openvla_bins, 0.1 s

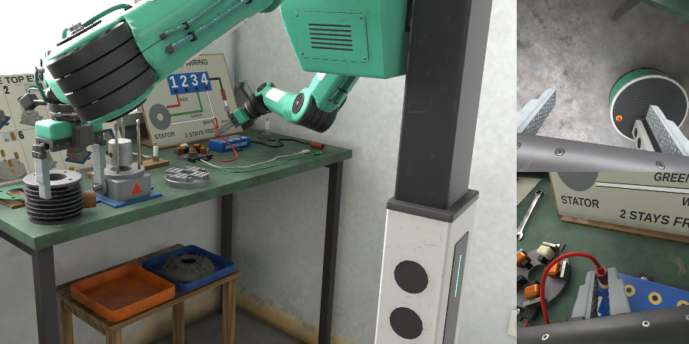R -127 -136 1951, -78 50 37, 28 -26 93, 13. L -336 21 1072, -3 96 27, 56 -21 80, 110. Base. Camera 473, 3 -96 -27

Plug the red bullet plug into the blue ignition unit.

128 132 129 128 128 128 0 128 128 128 128 128 128 255 128 128 128
